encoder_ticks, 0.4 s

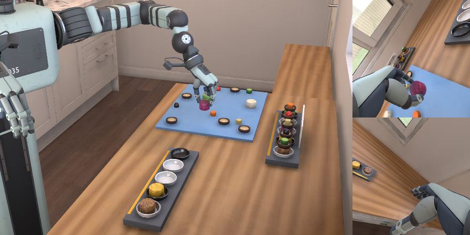R joints 150 43 51 109 64 -9 -28, 511 -234 285, 0 0 -100, 100 0 0, 81, tips 13 -10 103, 18 89 104, 3 90 105, -11 90 102. L joints 116 90 68 115 61 17 -63, 447 425 92, 0 0 -100, -99 -11 0, 18, tips 13 -18 104, 12 -60 105, 5 -37 57, -8 -35 51. Torso joints 754. Base. Camera 1221 -558 639, -61 66 -43, 74 67 0
3760,2537,2629,3290,2771,1946,1734,81,13,-10,103,18,89,104,3,90,105,-11,90,102,3364,3073,2819,3357,2737,2243,1326,18,13,-18,104,12,-60,105,5,-37,57,-8,-35,51,754,0,0,2048

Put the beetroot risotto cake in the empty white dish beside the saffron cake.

3761,2537,2629,3290,2771,1946,1734,81,13,-10,103,18,89,104,3,90,105,-11,90,102,3301,2886,2841,3386,2737,2306,1526,3,13,-21,103,14,-58,105,5,-37,58,-8,-34,51,754,0,0,2048
